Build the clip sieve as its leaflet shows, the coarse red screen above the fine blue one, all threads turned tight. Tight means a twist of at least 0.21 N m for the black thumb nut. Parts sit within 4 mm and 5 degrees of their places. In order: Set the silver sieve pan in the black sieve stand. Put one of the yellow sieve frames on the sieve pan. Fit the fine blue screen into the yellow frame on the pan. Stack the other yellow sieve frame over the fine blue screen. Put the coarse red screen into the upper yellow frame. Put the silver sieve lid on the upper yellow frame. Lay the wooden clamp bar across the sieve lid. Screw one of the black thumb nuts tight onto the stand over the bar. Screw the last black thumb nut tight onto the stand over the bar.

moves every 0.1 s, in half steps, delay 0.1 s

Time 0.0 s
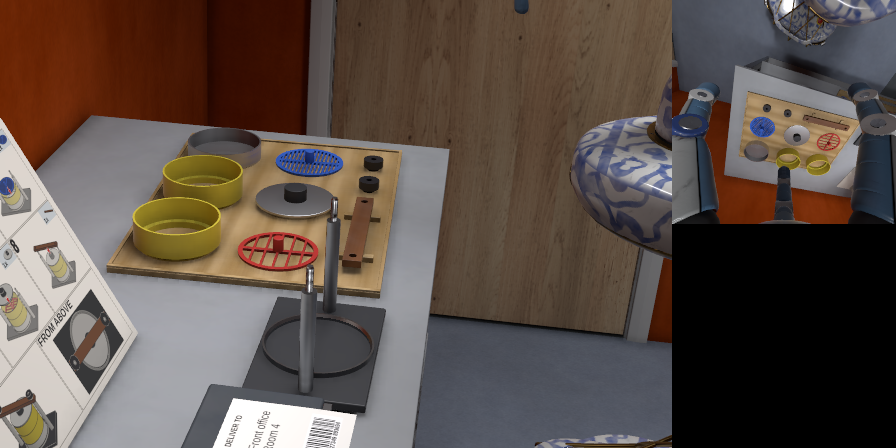C526 R558591622500600500463500407142t500418647i571541647m429541647e634508603

hold
B503503506
B512510521
B522519538
B529525551
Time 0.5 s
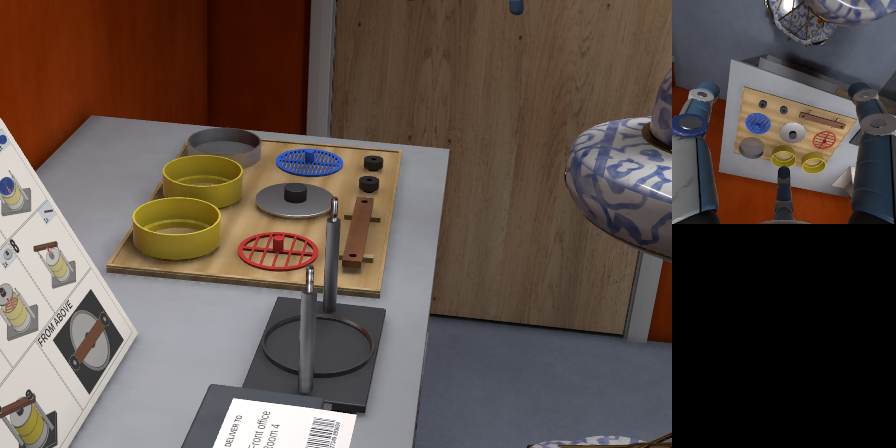C526 R553590617500600500467500405142t500418647i571541647m429541647e632508601

B532528556
B529525551
B521519538
B511509520
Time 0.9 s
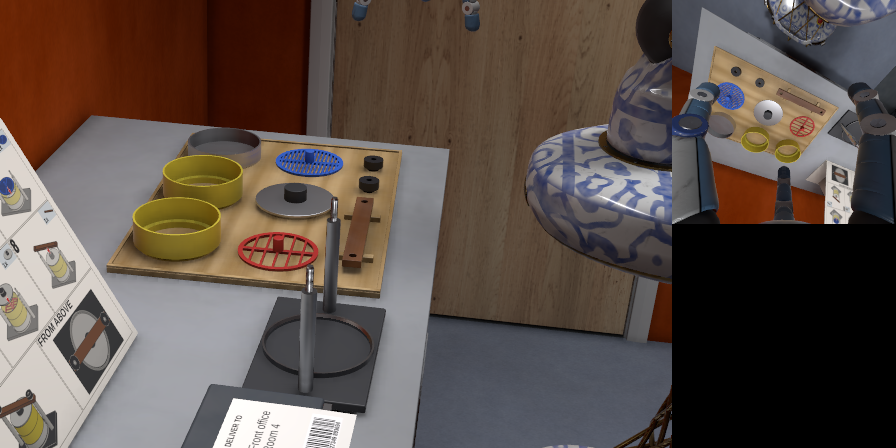C526 R534591594500600500483500402142t500418647i571541647m429541647e615508591

hold
hold
hold
hold
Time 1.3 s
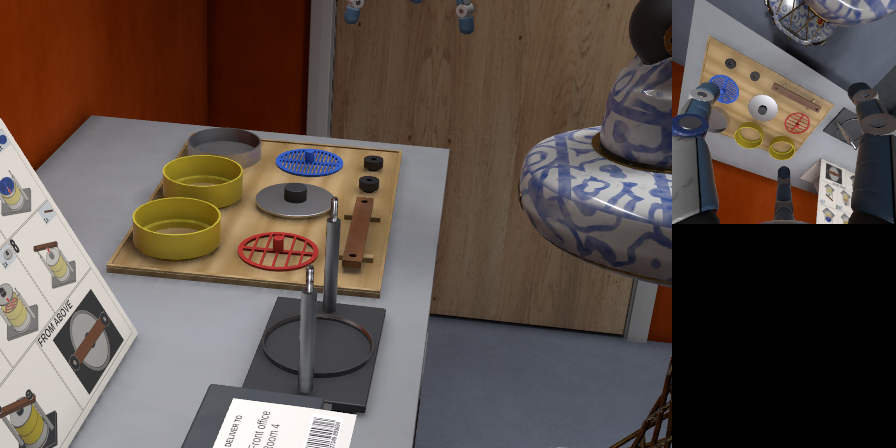C526 R533591591500600500485500401142t500418647i571541647m429541647e612508589

hold
hold
hold
R493506505500504500500t500504500i497498500m503498500
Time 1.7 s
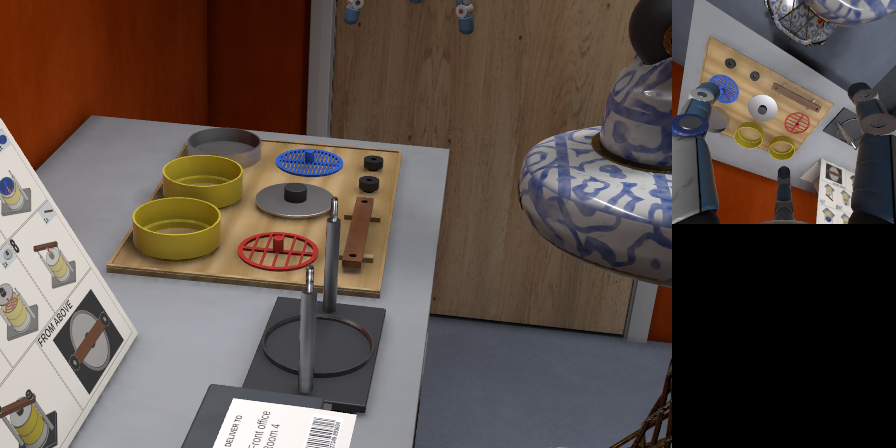C526 R533591591500600500485500401142t500418647i571541647m429541647e612508589

R486512511500510500500t500509500i492495500m508495500
R470522522500518500500t500508502i496498502m504498502
R459532531500524500500t500514503i482490504m518490504
R450542537500530500500t500500499i498499499m502499499
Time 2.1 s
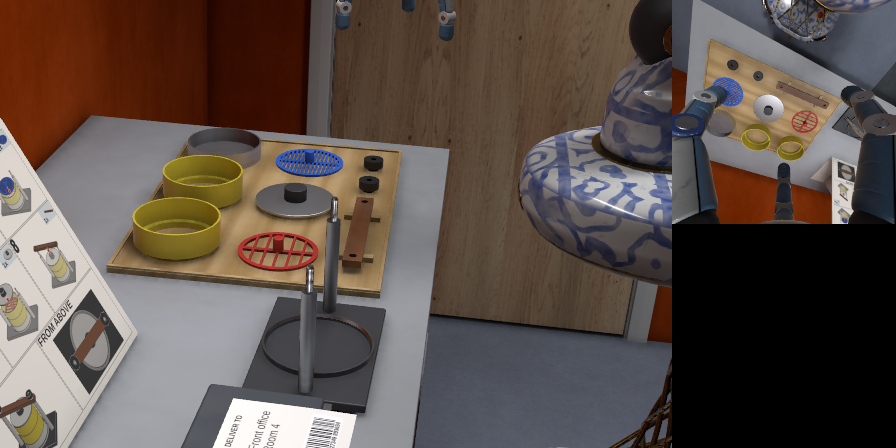C526 R528594595500600500475500403134t500426648i565538648m435538648e607508589

R445546540500534500500t500499498i500500498m500500498
R442548543500536503500t500496498i505503497m495503497
R442546543500536503500t500501500i499499500m501499500
R444546544502536501500t500516502i479488502m521488502
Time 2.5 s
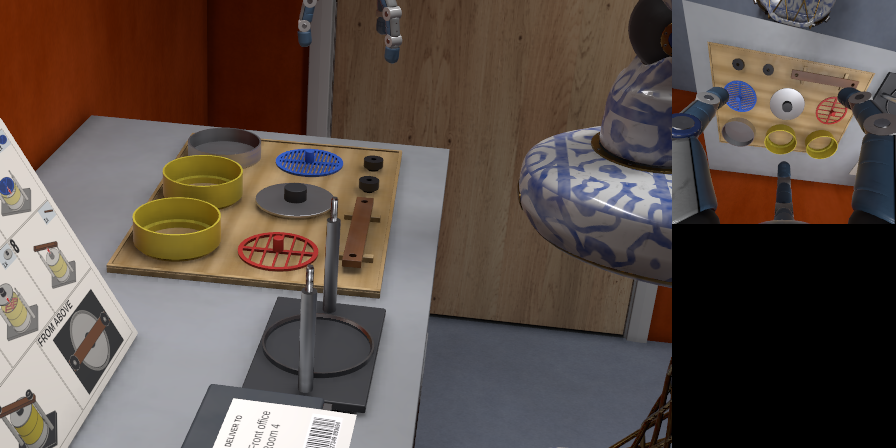C526 R516605604501600500451500413128t500427647i562536647m438536647e593511592

R442546543502534501500t500502500i500500499m500500499
R443546542500534503500
R442548543500536503500
R442548543500536503500i505503499m495503499
